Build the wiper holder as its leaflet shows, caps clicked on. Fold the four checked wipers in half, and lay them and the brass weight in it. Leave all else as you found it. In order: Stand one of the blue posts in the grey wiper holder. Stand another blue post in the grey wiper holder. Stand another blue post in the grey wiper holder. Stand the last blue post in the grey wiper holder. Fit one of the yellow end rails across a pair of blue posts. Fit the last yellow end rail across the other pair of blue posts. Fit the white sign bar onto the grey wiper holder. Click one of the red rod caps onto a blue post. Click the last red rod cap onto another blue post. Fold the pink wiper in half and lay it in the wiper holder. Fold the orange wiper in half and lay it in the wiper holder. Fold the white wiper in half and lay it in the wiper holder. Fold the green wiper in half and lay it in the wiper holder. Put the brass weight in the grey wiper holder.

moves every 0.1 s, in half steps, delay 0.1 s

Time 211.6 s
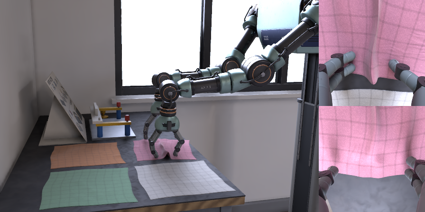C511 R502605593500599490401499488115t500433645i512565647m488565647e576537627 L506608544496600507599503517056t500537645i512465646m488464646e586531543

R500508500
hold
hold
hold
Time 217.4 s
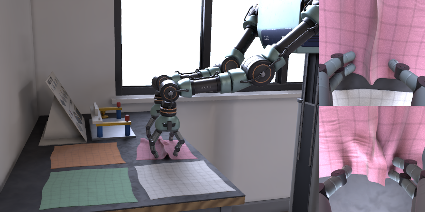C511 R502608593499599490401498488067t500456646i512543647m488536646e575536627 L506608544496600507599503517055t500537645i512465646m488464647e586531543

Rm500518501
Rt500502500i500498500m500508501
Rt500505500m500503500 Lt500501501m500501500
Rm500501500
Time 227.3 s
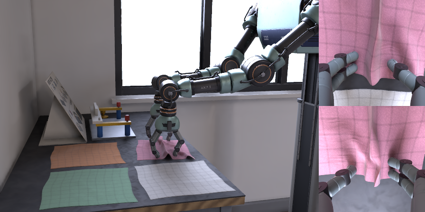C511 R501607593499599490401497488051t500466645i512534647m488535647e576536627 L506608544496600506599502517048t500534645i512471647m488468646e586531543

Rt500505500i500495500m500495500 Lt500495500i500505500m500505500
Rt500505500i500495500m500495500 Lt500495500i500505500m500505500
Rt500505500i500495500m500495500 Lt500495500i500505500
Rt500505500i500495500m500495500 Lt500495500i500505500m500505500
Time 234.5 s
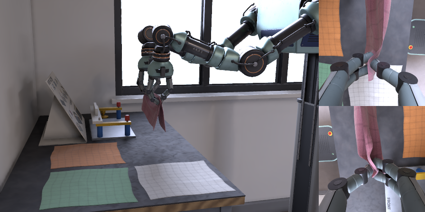C511 R490558590504598481402500479000t500496645i512508648m488510643e561522625 L499558544496598519598500521000t500505644i512495648m488491643e578522540

hold
hold
hold
hold
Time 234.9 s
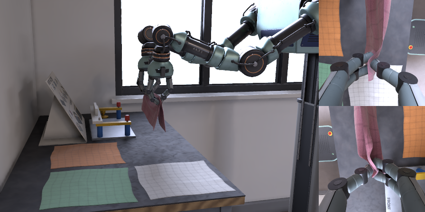C511 R490558590504598481402500479000t500496645i512508648m488510643e561522625 L499558544496598519598500521000t500505644i512495648m488491643e578522540

hold
R496496499499498504500 L499496499499500504500
R489496498498498509500 L491496498498500509500
R481496497497498513500 L484496497497498513500
R477496496497500516500 L477496496497498516500
R473496495496500520500 L473496495496498520500
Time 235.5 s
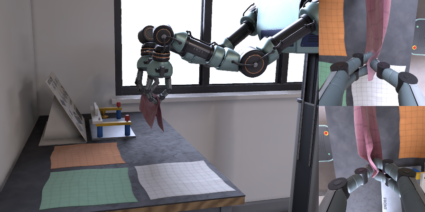C511 R487558590499598479403495478000t500496645i512508648m488510643e561522626 L497558543491598518598505521000t500505644i512495648m488491643e579523541

R470496492496498523500 L471494493496500523500
R468496493496498523500 L471494493496500523500
R468494493494498522500 L471494493496498523500
R468494493494500522500 L471496493494498524500
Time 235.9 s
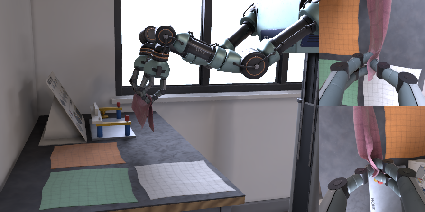C511 R480558588485596476405480478000t500496645i512508648m488510643e562524625 L491557542477596515596520521000t500505644i512495648m488491643e580525541

R468496493496500523500 L471496493493498523500
R471496493496498523500 L473496495494498522500
R474496493496498520500 L474496496497500519500
R478496494497500516500 L480498496497500516500
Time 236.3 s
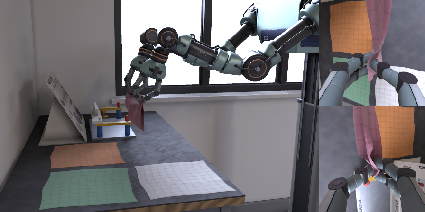C511 R473557586471592473409465478000t500496645i512508648m488510643e563525626 L484557540462592511591535522000t500505644i512495648m488491643e582527542

R484496497498500511500 L486496495497500513500
R493498499
hold
R501498501499500501500 L503498503
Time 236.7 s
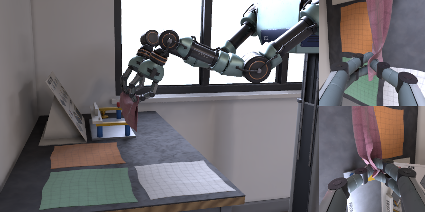C511 R469557585464589471412457478000t500496645i512508648m488510643e564526626 L480557539455589510588543521000t500505644i512495648m488491643e583528543

hold
R504498501
hold
hold
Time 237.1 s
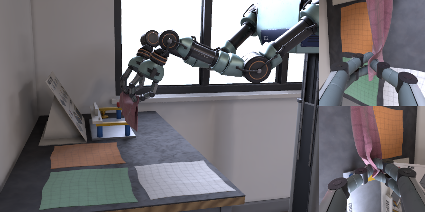C511 R469557585463588471412457479000t500496645i512508648m488510643e564526626 L480557540454589509588543521000t500505644i512495648m488491643e583528543

hold
B500498500
B501491500
B503480500
B504468500
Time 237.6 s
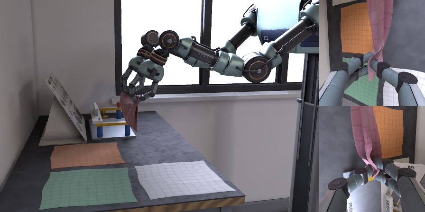C511 R469557586463588471412457479000t500496645i512508648m488510643e564526627 L480557540454588510588543521000t500505644i512495648m488491643e583528544

B505457500
B506448499
B508441499
B508435500
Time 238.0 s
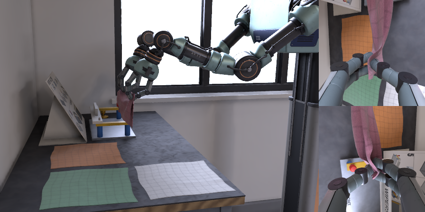C511 R463557602463588471412457479000t500496645i512508648m488510643e558526643 L474557556454588510588543521000t500505644i512495648m488491643e577528560

L501498499 B508432500
B509430500
R503496503 B509431499
B508433500
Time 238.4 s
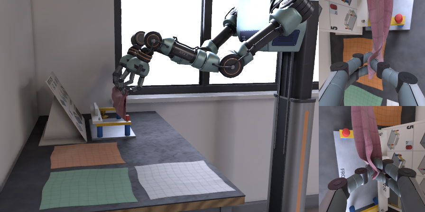C511 R454557628463588471412457479000t500496645i512508648m488510643e549526669 L465557582454588510588543521000t500505644i512495648m488491643e568528586

B507438500
B507444500
B506452499
B505461499
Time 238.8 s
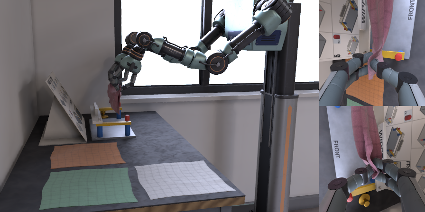C511 R445557654464588471412457479000t500496645i512508648m488510643e541526694 L456557608455589509588543520000t500505644i512495648m488491643e560528611

B503473500
B502484500
hold
L505498494501500501500
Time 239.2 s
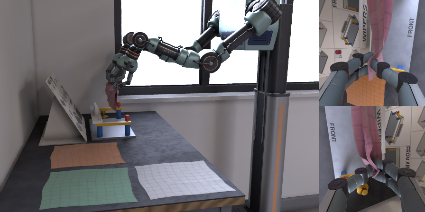C511 R441557667464588471412457479000t500496645i512508648m488510643e537526706 L452557621455589509588543520000t500505644i512495648m488491643e556528623

hold
hold
hold
hold
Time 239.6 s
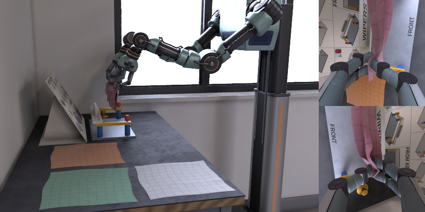C511 R442557665463588471412457479000t500496645i512508648m488510643e537526706 L453557619454588510588543521000t500505644i512495648m488491643e556528623

hold
hold
hold
hold
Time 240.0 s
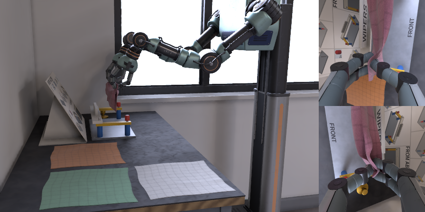C511 R441557666463588471412457479000t500496645i512508648m488510643e537526706 L452557620454588510588543520000t500505644i512495648m488491643e556528623

R504504501 L504504501
R506512502 L506512502
R509520502 L509520502
R509526502 L509526502
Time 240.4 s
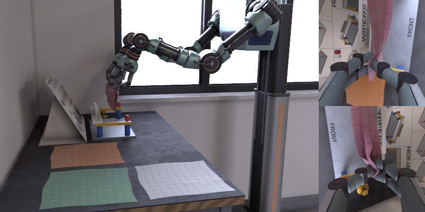C511 R442558666463588471412457479000t500496645i512508648m488510643e537527706 L453558620454588510588543520000t500505644i512495648m488491643e556528623

R509530502 L509530502
R510534504 L509534502
R507534504 L507534501
R503534503 L504532501
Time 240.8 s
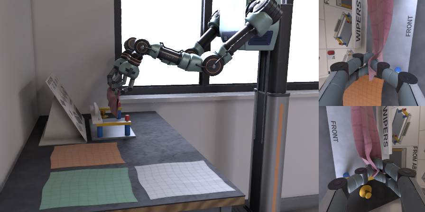C511 R443564666463588471412457479000t500496645i512508648m488510643e539529707 L454565620454588510588543520000t500505644i512495648m488491643e558531623

R500534500 L503534500
R500534500 L499534499
R496532499 L494534498500498503500
R491530498 L490528496
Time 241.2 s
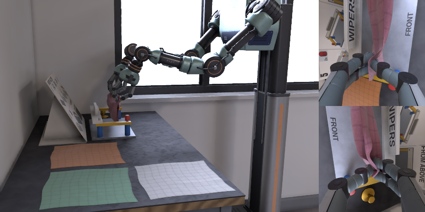C511 R443572666464588471412457479000t500496645i512508648m488510643e540530707 L454572620454588510588543520000t500505644i512495648m488491643e560532623

R483524495499500501500 L486526495
R478520494 L478520494500500500500
R474516493 L476518494
R474518493 L473516495
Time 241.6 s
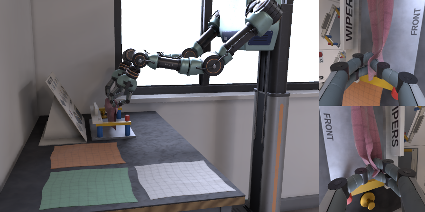C511 R439578665463588471412456479000t500496645i512508648m488510643e537528708 L451578619454588510587544521000t500505644i512495648m488491643e557530621

R477518496 L476518494
R483520498 L483520495
R497524500 L497524497
R510526504 L511526502
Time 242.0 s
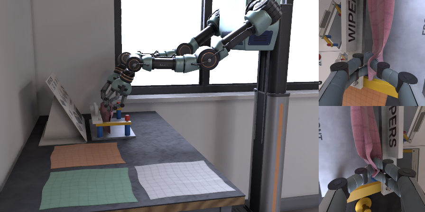C511 R434582664463588471412457479000t500496645i512508648m488510643e531520708 L445582618454588510587544521000t500505644i512495648m488491643e552524619

R524526506 L523526504
R526522507 L526522507
R529522507 L529522507
R526518507 L526520507
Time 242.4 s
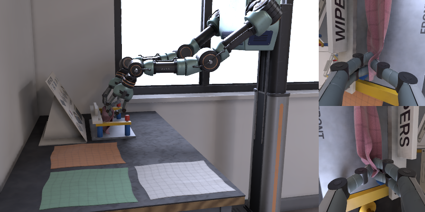C511 R437588665463588471412456479000t500496645i512508648m488510643e533524709 L448588619454588510587544521000t500505644i512495648m488491643e554527619

R523516504 L520516504
R517510505 L516510503
R509504502 L510504501
hold
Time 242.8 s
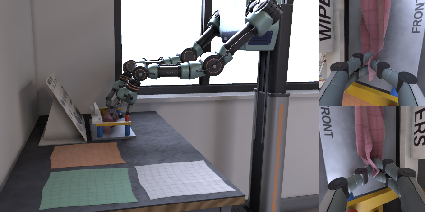C511 R441592666463588470413456479000t500496645i512508648m488510643e537528709 L452592620454588510587544521000t500505644i512495648m488491643e558531620

hold
hold
R504496501
hold
